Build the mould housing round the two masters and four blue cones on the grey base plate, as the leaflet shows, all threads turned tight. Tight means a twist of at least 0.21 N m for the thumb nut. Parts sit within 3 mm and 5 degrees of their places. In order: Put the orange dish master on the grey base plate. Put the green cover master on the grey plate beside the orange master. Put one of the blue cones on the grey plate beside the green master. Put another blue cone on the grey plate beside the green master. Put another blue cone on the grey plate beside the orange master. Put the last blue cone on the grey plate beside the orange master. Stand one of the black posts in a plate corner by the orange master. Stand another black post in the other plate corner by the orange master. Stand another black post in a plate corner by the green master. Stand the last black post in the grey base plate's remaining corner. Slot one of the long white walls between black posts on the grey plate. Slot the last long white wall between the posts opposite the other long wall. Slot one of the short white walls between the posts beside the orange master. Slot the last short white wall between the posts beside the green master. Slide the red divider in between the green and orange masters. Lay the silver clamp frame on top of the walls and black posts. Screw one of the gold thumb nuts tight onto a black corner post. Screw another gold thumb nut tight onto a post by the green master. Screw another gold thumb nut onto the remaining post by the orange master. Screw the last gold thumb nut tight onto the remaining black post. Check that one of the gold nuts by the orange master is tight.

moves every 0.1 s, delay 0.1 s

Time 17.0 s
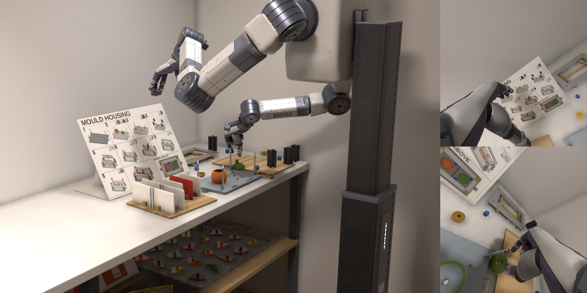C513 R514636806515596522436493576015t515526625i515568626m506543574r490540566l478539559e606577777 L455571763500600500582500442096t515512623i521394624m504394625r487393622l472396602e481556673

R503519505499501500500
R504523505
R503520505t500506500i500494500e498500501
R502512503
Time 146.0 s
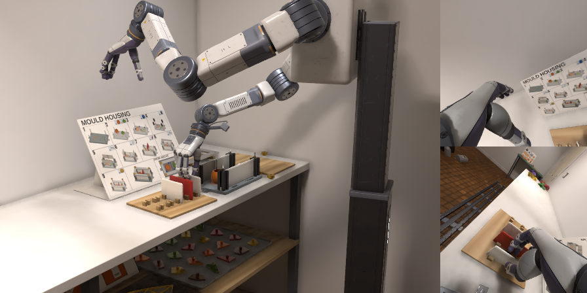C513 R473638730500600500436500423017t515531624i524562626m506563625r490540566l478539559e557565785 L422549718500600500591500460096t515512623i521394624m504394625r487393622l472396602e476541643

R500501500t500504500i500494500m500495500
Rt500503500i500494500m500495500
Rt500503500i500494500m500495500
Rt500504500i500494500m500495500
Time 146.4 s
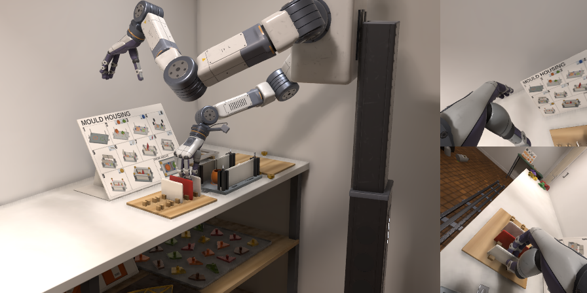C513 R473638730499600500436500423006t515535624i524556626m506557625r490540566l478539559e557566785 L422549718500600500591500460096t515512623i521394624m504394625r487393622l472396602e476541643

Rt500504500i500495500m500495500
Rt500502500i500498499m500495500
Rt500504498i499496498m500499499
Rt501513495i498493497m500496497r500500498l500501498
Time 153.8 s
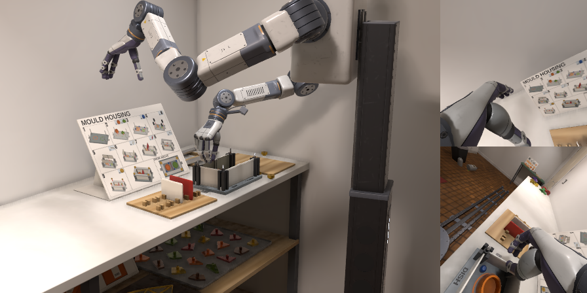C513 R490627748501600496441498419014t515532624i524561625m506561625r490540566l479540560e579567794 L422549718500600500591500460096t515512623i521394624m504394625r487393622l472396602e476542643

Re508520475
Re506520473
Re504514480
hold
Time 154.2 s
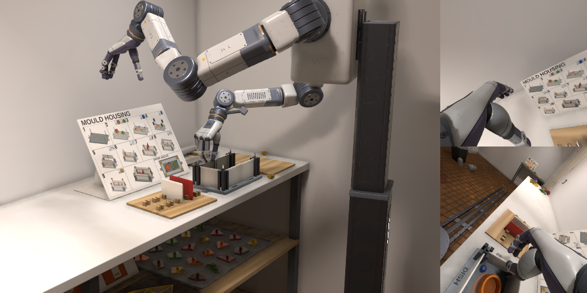C513 R490627748501600496441498419014t515532624i524561625m506561625r490540566l479540559e582574784 L422549718500600500591500460096t515512623i521394624m504394625r487393622l472396602e476541643

hold
hold
R491499491t500496500i500504500m500505500
R481498480501501500500
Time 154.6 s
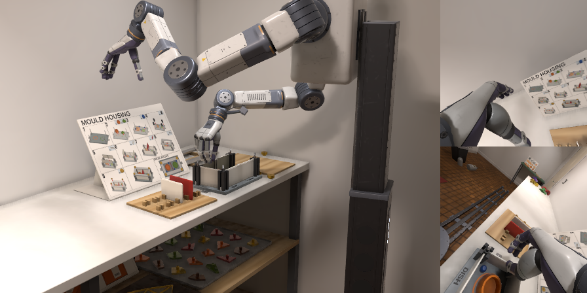C513 R490627748501600497441498419014t515532624i524561625m506561625r490540566l479540559e581574783 L422549718500600500591500460096t515512623i521394624m504394625r487393622l472396602e476541643

R470498467501502500500
R463497459501502500500
R459496454501502500500
R458496454502502501500
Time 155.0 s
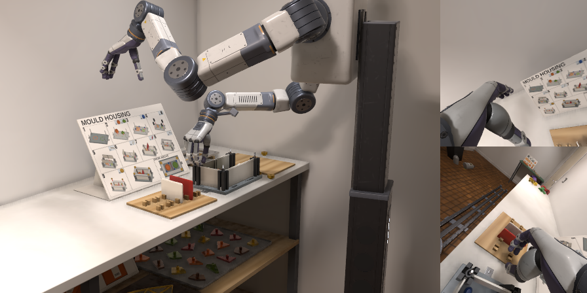C513 R477626734501600498439499421022t514528624i524565625m506566625r490540566l479540560e566576773 L422549718500600500591500460096t515512623i521394624m504394625r487393622l472396602e476541643

R459496455502503501500
R463497459
R474504470
R486511484500501501500
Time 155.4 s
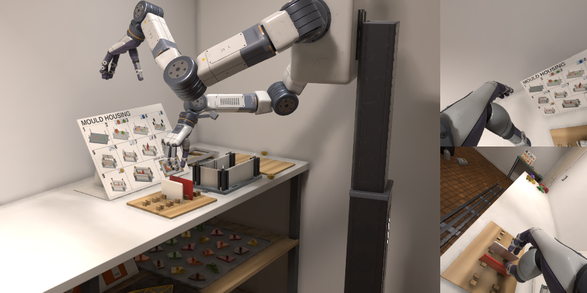C513 R461625716501600500437500422023t514528624i524565625m506566625r490540566l479540560e550574760 L422549718500600500591500460096t515512623i521394624m504394625r487393622l472396602e476541643

R495510494
hold
hold
hold
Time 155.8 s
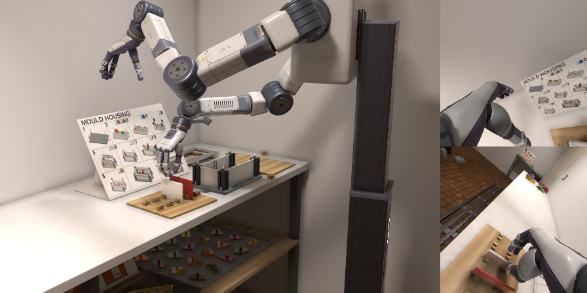C513 R459628714500600500436500423023t514528624i524565625m506566625r490540566l479540560e549574758 L422549718500600500591500460096t515512623i521394624m504394625r487393622l472396602e476541643

R500511500
R500522500
R501525500
R500520501t501504500i500496500m500496500
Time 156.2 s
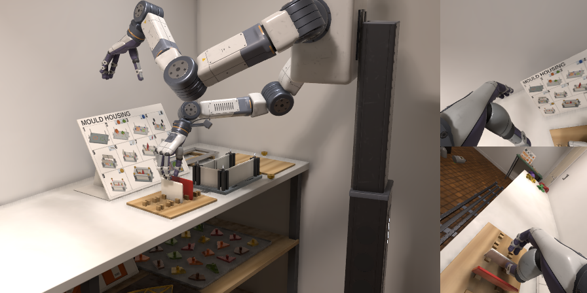C513 R459633714500600500436500423023t514528624i524565625m506566625r490540566l479540560e549574756 L422549718500600500591500460096t515512623i521394624m504394625r487393622l472396602e476541643

R500512501
R500505500
Rt500503500i500496500m500496500
Ri500496500m500496500
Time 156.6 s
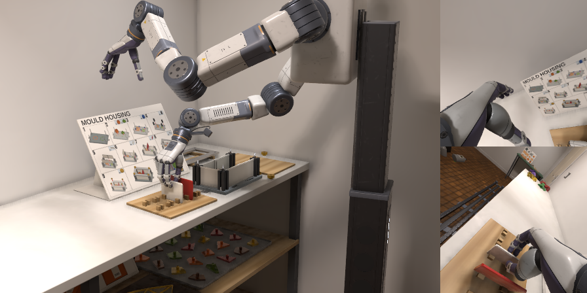C513 R459638714500600500436500423015t515532624i524561625m506562625r490540566l479540560e549574756 L422549718500600500591500460096t515512623i521394624m504394625r487393622l472396602e476541643

Rt500502500i500496500m500496500
Rt500503500i500496500m500496500
Ri500496500m500496500
Rt500503500i500496500m500496500
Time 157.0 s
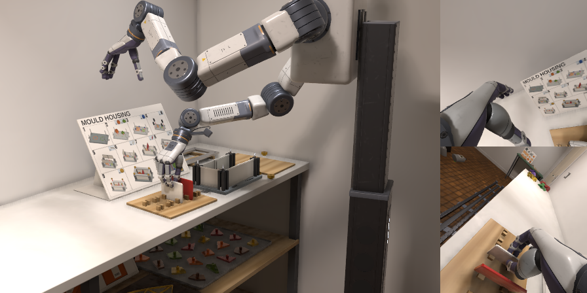C513 R459638714500600500436500423007t515535624i524557625m506557625r490540566l479540560e549574756 L422549718500600500591500460096t515512623i521394624m504394625r487393622l472396602e476541643

Rt500503500i500495500m500496500
Rt500503500i500495500m500496500
Rt499500500i499499500m501500500
Rt501508497i498497498m500498498r500500499l500500499
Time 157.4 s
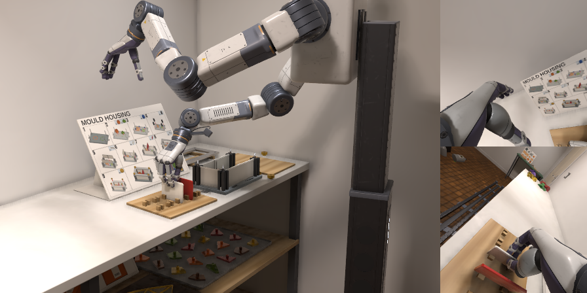C513 R459638714500600500436500423003t515536624i525553626m506553625r490540566l479540560e549574756 L422549718500600500591500460096t515512623i521394624m504394625r487393622l472396602e476541643

Rt502517493i497493496m500494496r500500497l500500497
Rt503522491i498490495m499491495
R500493500t502520492r500500497
R500480500i498489495m499491495r500500497l501501498
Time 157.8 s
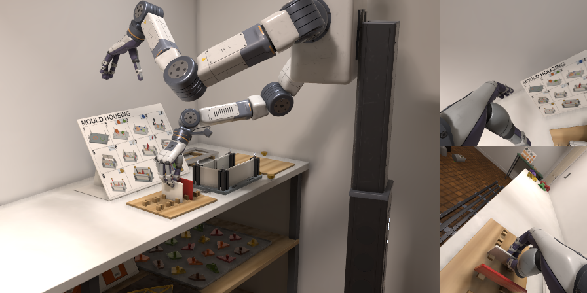C513 R459638714500600500436500423000t515538623i524553625m507553624r490540563l479540557e549574756 L422549718500600500591500460096t515512623i521394624m504394625r487393622l472396602e476541643

R500465500l501501498
R501455501i497490496r500500497l501501498
R503453504500502500500r500501497l500500498
R507457509500505500500
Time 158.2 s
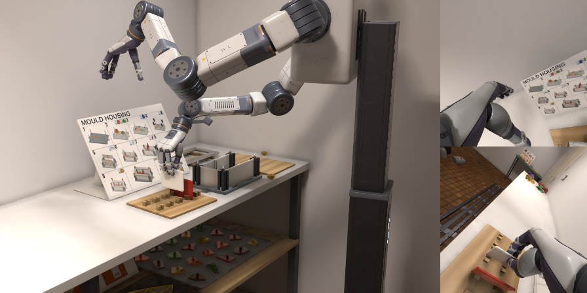C513 R459623714499600500436499423000t515538623i524553625m507553624r490540560l479541555e550574761 L422549718500600500591500460096t515512623i521394624m504394625r487393622l472396602e476541643

R512467515500513500500r500501497l500500498e513500523
R516480520500524499500e521500529
R520491524500532499500e530506522
R522497527499534500500r500501499l500501498
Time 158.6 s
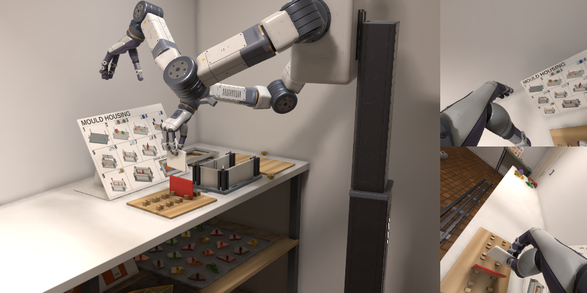C513 R464611721500600500419500442000t515538623i524553625m507553624r490541557l479541552e559575770 L422549718500600500591500460096t515512623i521394624m504394625r487393622l472396602e476541642

R524499529499535500500
R524500530500535500500
R525501531501536499500r500501499
R524501531500535499500
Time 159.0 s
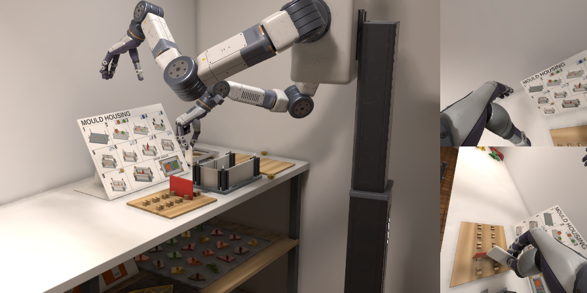C513 R474610733499600499401499488000t515538623i524553625m507553624r490542557l478542551e575581768 L422549718500600500591500460096t515512623i521394624m504394625r487393622l472396602e476541643

R524501531500535500500
R525501531501535499500
R525501530501535499500
R524501530500535499500e516506481
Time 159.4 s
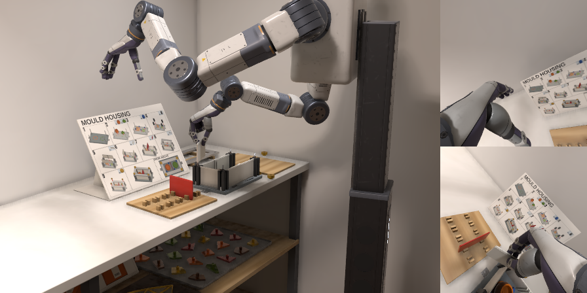C513 R485610746499600500407499537000t515538623i524553625m507553624r490543556l478542551e586585760 L422549718500600500591500460096t515512623i521394624m504394625r487393622l472396602e476541643

R525501531500536499500e511502493
R524501531501536499500e507501495
R525502531501535499500e504501498
R525502530500535499500e501501499
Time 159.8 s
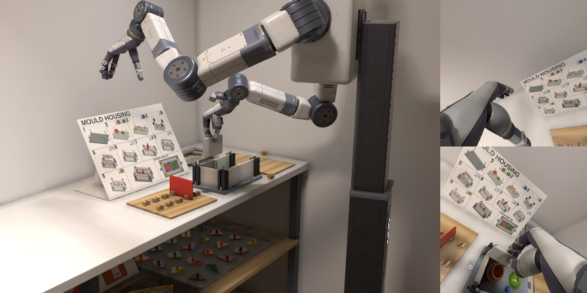C513 R495610759499600500437499578000t515538623i524553625m507553624r490543556l478542551e590585758 L422549718500600500591500460096t515512623i521394624m504394625r487393622l472396602e476541642

R524501531500535499500e499501496
R524500531500535499500e497502489
R525501530500535499500e496502486
R525502530500536499500e494502486
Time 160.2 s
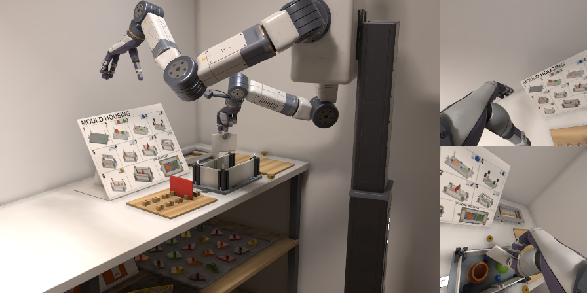C513 R505610772498600500482499598000t515538623i524553625m507553624r490543556l478542551e590586755 L422549718500600500591500460096t515512623i521394624m504394625r487393622l472396602e476541643

R525502531500536499500e491501488
R524501531499536499500e488501487
R522503529499534499500e483502477
R520506526499532499500e478501468
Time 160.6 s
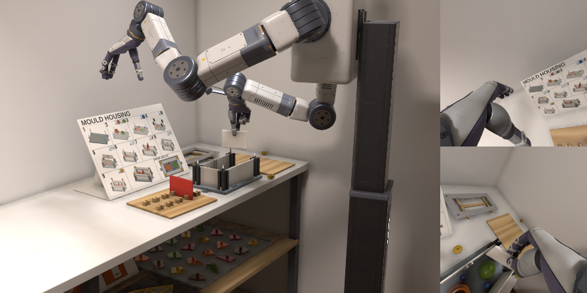C513 R515610785498600500533500594000t515538623i524553625m507553624r490543556l478542551e586587748 L422549718500600500591500460096t515512623i521394624m504394625r487393622l472396602e476541642

R516512517500524498500e483500473
R509520509e494500485
R504520504500503499500e501501494
R502511501e502501498
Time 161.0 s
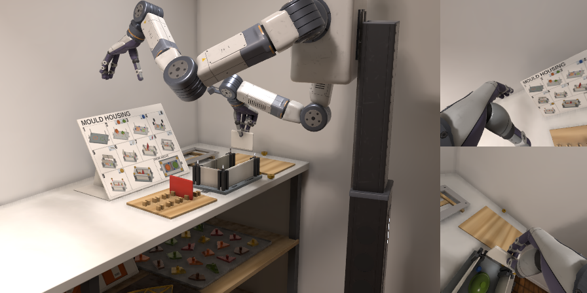C513 R521616792500600501558500582000t515538623i524553625m507553624r490543556l478542551e582587741 L422549718500600500591500460096t515512623i521394624m504394625r487393622l472396602e476541642

R500503500e501500500
hold
hold
hold
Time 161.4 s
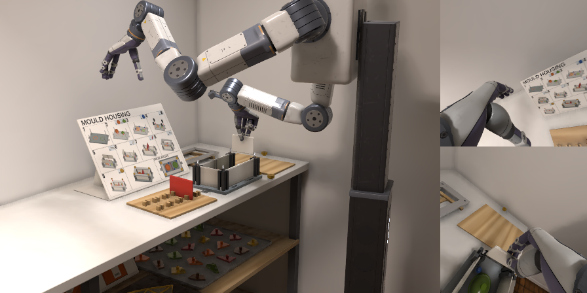C513 R521617792500600500558500582000t515538623i524553625m507553624r490543556l478542551e582587741 L422549718500600500591500460096t515512623i521394624m504394625r487393622l472396602e476541643

hold
R497500501498501496500
R495500501496502493500
R495502501497502494500
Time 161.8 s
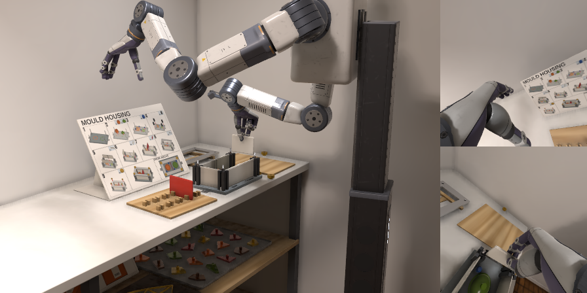C513 R521617792503600499558499581000t515538623i524553625m507553624r490543556l478542551e579586742 L422549718500600500591500460096t515512623i521394624m504394625r487393622l472396602e476541643

R498504500
R500505500e502500503
R501505500
R500504501
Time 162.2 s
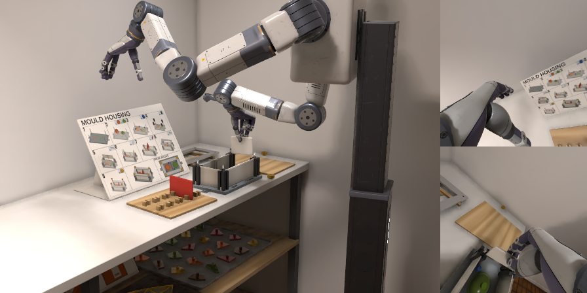C513 R520619792507600497559498580000t515538623i524553625m507553624r490543556l478542551e578586743 L422549718500600500591500460096t515512623i521394624m504394625r487393622l472396602e476541643

R498503501
R498503501501500502500
R500504499502500503500
R503504498502500504500e510502499
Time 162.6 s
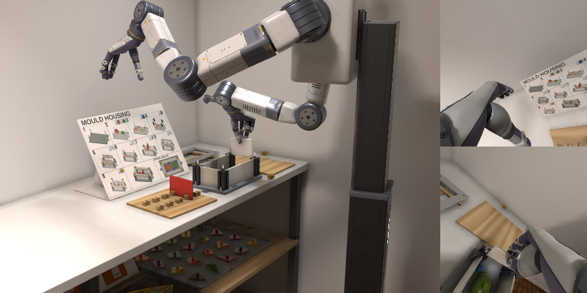C513 R519621793505600498559499580000t515538623i524553625m507553624r490543556l478542551e579586743 L422549718500600500591500460096t515512623i521394624m504394625r487393622l472396602e476541643

R504504498502500503500t503520492m499492497e512502502
R503505499502500503500e510501501
R502506499
R501504498501500501500
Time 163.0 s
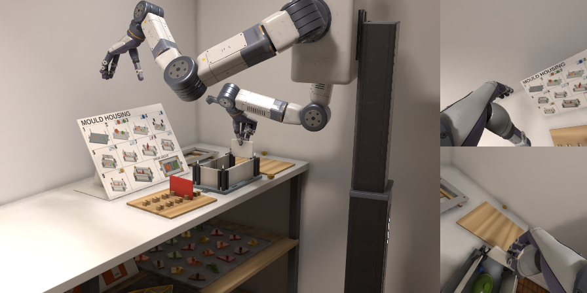C513 R521622792501600501560499580000t515539623i524553625m507553625r490543556l478542551e583587743 L422549718500600500591500460096t515512623i521394624m504394625r487393622l472396602e476541643

R500502499
Rt503519492m498491495
hold
hold
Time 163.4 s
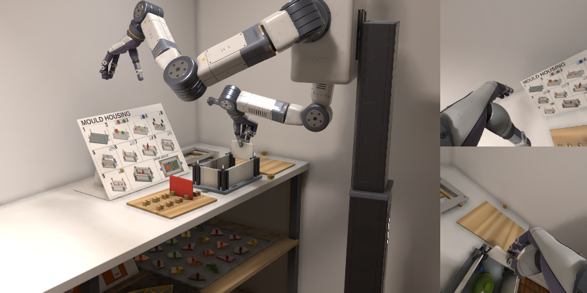C513 R521623792501600501560499580000t515538623i524553625m506553625r490543556l478542551e583587742 L422549718500600500591500460096t515512623i521394624m504394625r487393622l472396602e476541643

R500508500
R500520500
R500526500
R500525500
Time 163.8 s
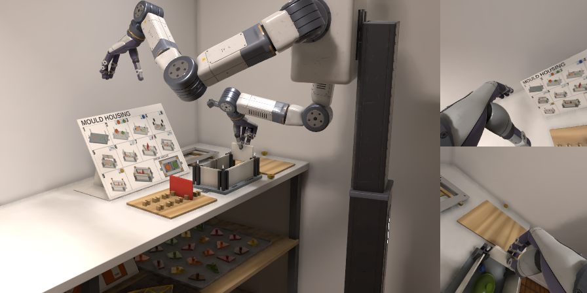C513 R521629792501600501559499580000t515538623i524553625m506553625r490543556l478542551e583587742 L422549718500600500591500460096t515512623i521394624m504394625r487393622l472396602e476541643

R500520500
R500515500
R500508500
hold
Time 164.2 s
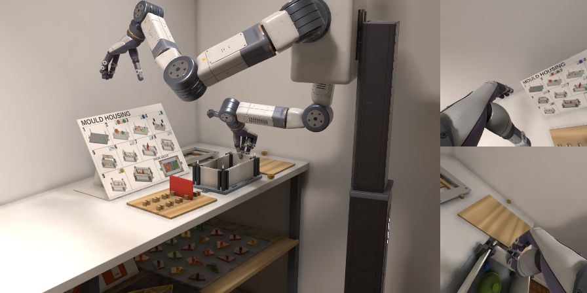C513 R521636792501600501559499580000t515538623i524553625m506553625r490543556l478542551e583587741 L422549718500600500591500460096t515512623i521394624m504394625r487393622l472396602e476541643

hold
Rt502517493m500493496
R500499500t501508497i499496498m500497498
Rt500499500i500501500m500501500
Rt500497500i500503500m500502500
Rt500496500i500504500m500504500
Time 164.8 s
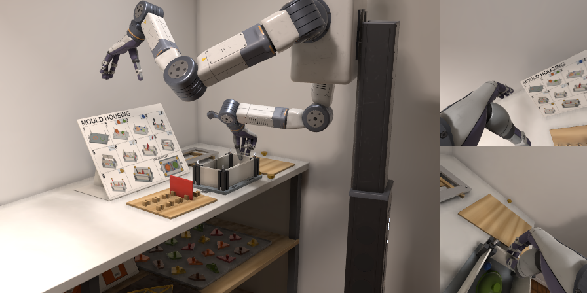C513 R521636792501600501560499580003t515536624i524555625m506555625r490543556l478542551e583587741 L422549718500600500591500460096t515512623i521394624m504394625r487393622l472396602e476541643

Ri500504500m500504500
Ri500505500m500504500r500500501l500500501
Rm500503500r500500503l500499503
R500498500i500503500m500502500r500499504l501497504
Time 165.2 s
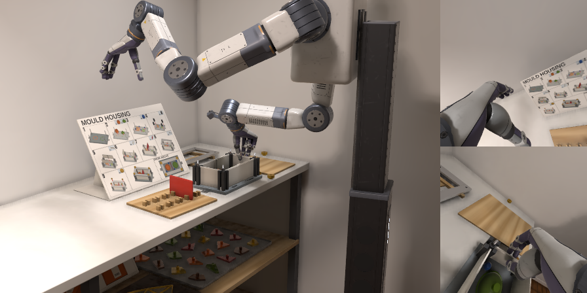C513 R521636792501600501560499580011t515534623i524560625m506559625r490542557l478541552e583587741 L422549718500600500591500460096t515512623i521394624m504394625r487393622l472396602e476541643

R500487499t500499501m500502501r500498507l500499504
R499474498500499500500t500494501i500505501m500506501r500499504e501500503
R495469493500494500500r499500504l500500502e502500504
R490470488500488500500i500504500r500500502e503500503
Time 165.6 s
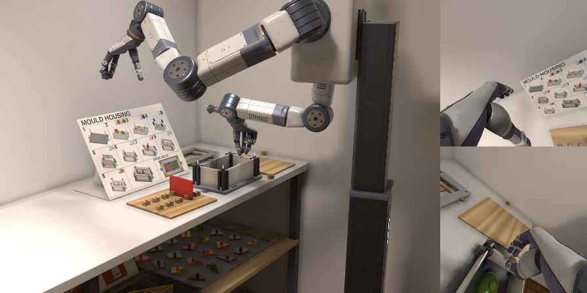C513 R520628791500600501557499582020t515530624i524564626m506565626r490541563l478540556e584587742 L422549718500600500591500460096t515512623i521394624m504394625r487393622l472396602e476541643

R486479482500479500500r500499503l500500502e509501504
R484488479500471500500r500500502l500500502
R482495477500466500500r500500502
R480498475499465500500l501500502
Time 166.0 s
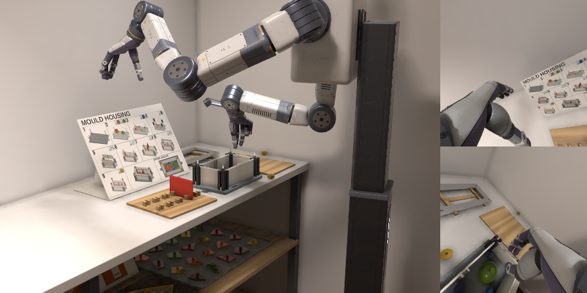C513 R513621782500600502522498597023t515528624i524566625m506566626r490541566l478540558e589587744 L422549718500600500591500460096t515512623i521394624m504394625r487393622l472396602e476541643

R479500473499465500500e515499516
R479500473500465500500l501500501e512497524
R479501473500465500500e510497525
R479500473499466500500e506496521
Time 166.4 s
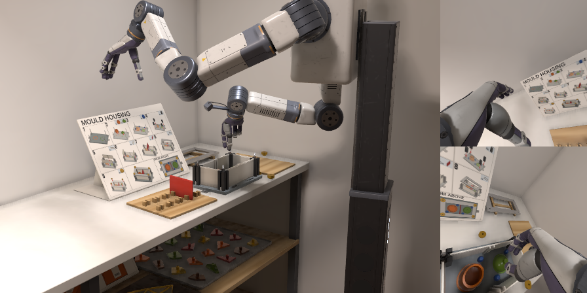C513 R505621771500600502472499596023t515528624i524566625m506566626r490541566l479540559e594586752 L422549718500600500591500460096t515512623i521394624m504394625r487393622l472396602e476541643

R478500473499466501500e503496520
R478500473499465501500e501495522
R478500473500465501500e497495523
R478499474500465500500
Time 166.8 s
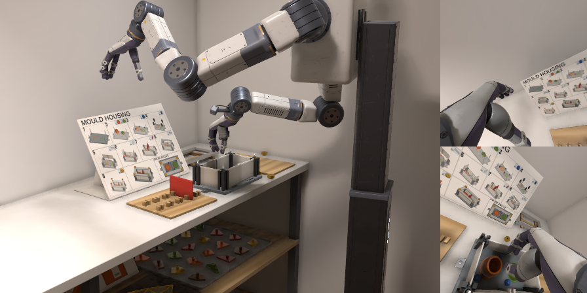C513 R496621759500600501429499571023t515528624i524566625m506566626r490541566l479540559e594585761 L422549718500600500591500460096t515512623i521394624m504394625r487393622l472396602e476541643

R478500474499466500500
R478500474499465500500
R478500474499465501500
R478499474499466501500
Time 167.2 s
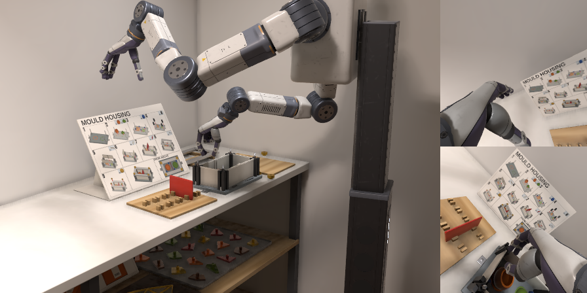C513 R487621748500600501404499528023t515528624i524566625m506566626r490541566l479540559e588582770 L422549718500600500591500460096t515512623i521394624m504394625r487393622l472396602e476541643

R478499474499466500500
R477499474499465500500
R477499474499466500500
R477499474499466500500
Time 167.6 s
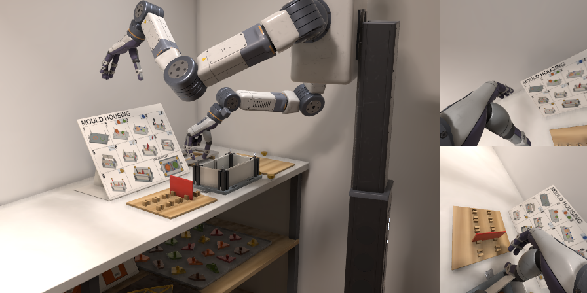C513 R478621737500600501402500479023t515528624i524566625m506566626r490541566l479540559e576577778 L422549718500600500591500460096t515512623i521394624m504394625r487393622l472396602e476541643

R477499473499465500500
R478499474499465500500
R480501476499467500500
R482505480499470500500
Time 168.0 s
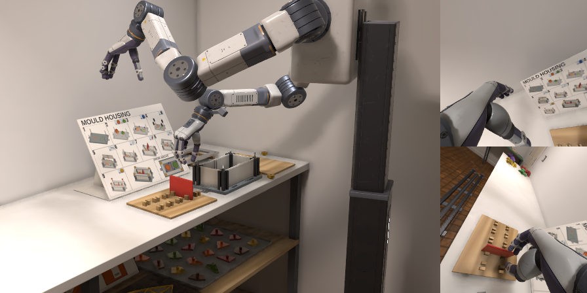C513 R470622726500600501424500435023t515528624i524566625m506566626r490541566l479540559e559570781 L422549718500600500591500460096t515512623i521394624m504394625r487393622l472396602e476541643

R487512486499481500500
R493518492
R498514497
hold
